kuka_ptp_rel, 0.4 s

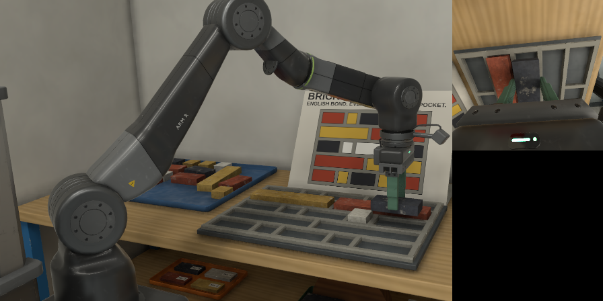R joints 34 52 57 0 71 -124, 546 -413 74, 0 0 -100, -100 1 0, 50. Torso joints 429. Base. Camera -540 -657 440, 83 51 -22, 51 -86 -6

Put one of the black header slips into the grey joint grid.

PTP_REL {A1 0.58, A2 0.95, A3 -0.93, A4 0.00, A5 -0.04, A6 -0.58}
GRIP(39.7)
